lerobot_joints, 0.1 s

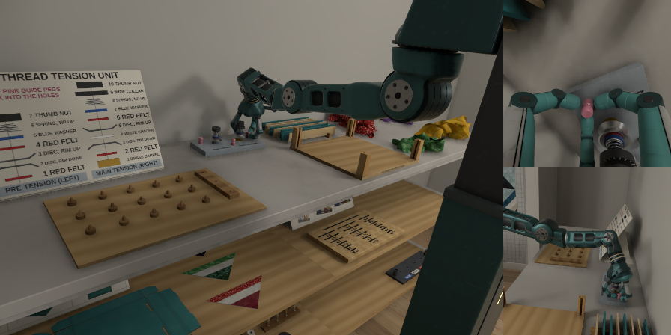R joints 6 72 26 -34 -68 -121, 738 -129 23, 11 -2 -99, -51 86 -8, 22, tips 0 -20 136, 17 10 136, -17 10 136. Torso joints 538. Base. Camera -267 725 431, 69 -62 -37, -63 -77 9
{"j1.pos": 6.1, "j2.pos": 71.5, "j3.pos": 26.0, "j4.pos": -34.0, "j5.pos": -67.9, "j6.pos": -120.6, "grip.pos": 15, "thumb_x.pos": 0.0, "thumb_y.pos": -19.6, "thumb_z.pos": 136.2, "index_x.pos": 16.9, "index_y.pos": 9.8, "index_z.pos": 136.0, "middle_x.pos": -16.6, "middle_y.pos": 9.6, "middle_z.pos": 135.9, "t1.pos": 538.2, "forward.pos": 0.0, "left.pos": 0.0, "turn_left.pos": 0.0}

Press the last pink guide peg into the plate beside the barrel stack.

{"j1.pos": 6.1, "j2.pos": 71.6, "j3.pos": 26.5, "j4.pos": -33.9, "j5.pos": -68.4, "j6.pos": -121.0, "grip.pos": 16, "thumb_x.pos": 0.0, "thumb_y.pos": -20.3, "thumb_z.pos": 135.7, "index_x.pos": 17.2, "index_y.pos": 10.2, "index_z.pos": 136.4, "middle_x.pos": -16.9, "middle_y.pos": 9.4, "middle_z.pos": 135.4, "t1.pos": 538.2, "forward.pos": 0.0, "left.pos": 0.0, "turn_left.pos": 0.0}
